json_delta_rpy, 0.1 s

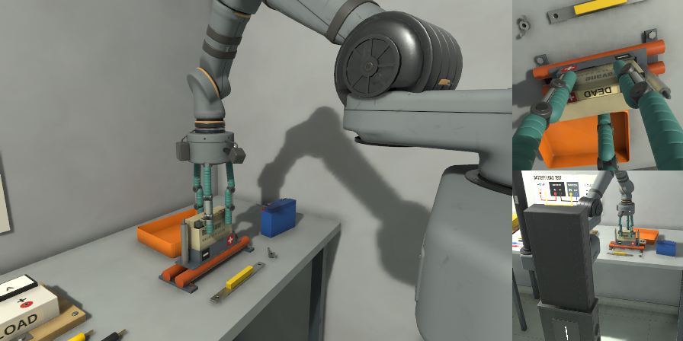R 585 -133 907, -1 0 -100, -50 87 1, 56. Base. Camera 149 357 1167, 54 -82 -21, -84 -55 1

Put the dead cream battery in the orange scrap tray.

{"arm": {"position": {"x": 0.3, "y": -0.3, "z": 15.8}, "grip": 0.37}}
